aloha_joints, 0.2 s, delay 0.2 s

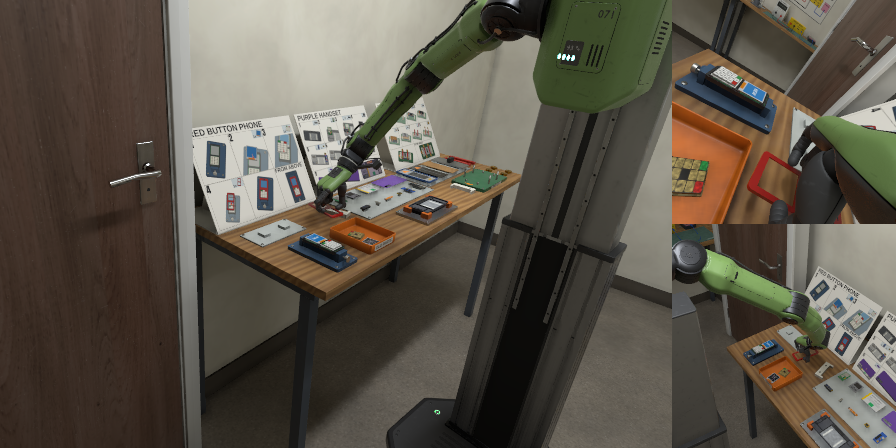R joints -48 51 51 35 56, 87 -587 48, 4 0 -100, 99 -10 4, 28, tips 17 18 107, 17 76 108, 7 46 63, -11 43 56. Torso joints 894. Base. Camera 1046 276 584, -69 -60 -40, -68 72 10
[-0.837, 0.894, 0.888, 0.609, 0.969, 0.29, 0.017, 0.018, 0.107, 0.017, 0.076, 0.108, 0.007, 0.046, 0.063, -0.011, 0.043, 0.056, 0.894, 0.000, 0.000, 0.000]

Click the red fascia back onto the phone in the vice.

[-0.881, 0.966, 1.207, 0.368, 0.993, 0.13, 0.017, 0.023, 0.105, 0.017, 0.069, 0.106, 0.007, 0.045, 0.063, -0.011, 0.043, 0.056, 0.894, 0.000, 0.000, 0.000]
